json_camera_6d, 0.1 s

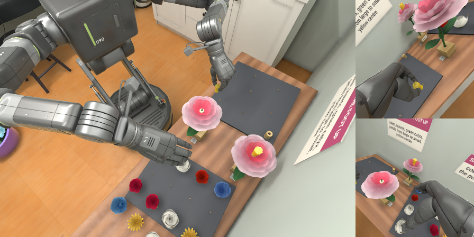R -22 62 558, 19 15 97, 90 37 -23, 96, tips 15 -12 123, 21 106 124, 4 106 125, -13 107 122, -28 104 102. L 161 -130 790, 4 46 89, -56 -72 40, 7, tips 15 -31 124, 16 -61 125, 6 -45 63, -10 -42 57, -22 -40 52. Base. Camera 747, -5 -46 -89
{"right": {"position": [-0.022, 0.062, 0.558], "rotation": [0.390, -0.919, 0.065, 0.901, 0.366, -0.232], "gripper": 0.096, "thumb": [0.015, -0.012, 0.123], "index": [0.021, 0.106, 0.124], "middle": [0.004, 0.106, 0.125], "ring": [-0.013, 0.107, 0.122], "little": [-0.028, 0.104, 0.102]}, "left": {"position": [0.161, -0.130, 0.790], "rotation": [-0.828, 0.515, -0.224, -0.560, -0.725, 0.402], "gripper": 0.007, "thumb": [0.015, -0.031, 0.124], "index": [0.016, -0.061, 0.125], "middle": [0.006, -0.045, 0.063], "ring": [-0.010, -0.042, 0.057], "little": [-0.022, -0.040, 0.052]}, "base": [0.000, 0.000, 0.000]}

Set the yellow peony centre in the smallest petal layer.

{"right": {"position": [-0.023, 0.063, 0.558], "rotation": [0.389, -0.919, 0.063, 0.901, 0.366, -0.233], "gripper": 0.096, "thumb": [0.015, -0.012, 0.123], "index": [0.021, 0.106, 0.124], "middle": [0.004, 0.106, 0.125], "ring": [-0.013, 0.107, 0.122], "little": [-0.028, 0.104, 0.102]}, "left": {"position": [0.149, -0.136, 0.732], "rotation": [-0.851, 0.482, -0.207, -0.523, -0.747, 0.410], "gripper": 0.000, "thumb": [0.017, -0.044, 0.120], "index": [0.018, -0.050, 0.122], "middle": [0.006, -0.045, 0.063], "ring": [-0.010, -0.042, 0.056], "little": [-0.021, -0.041, 0.051]}, "base": [0.000, 0.000, 0.000]}
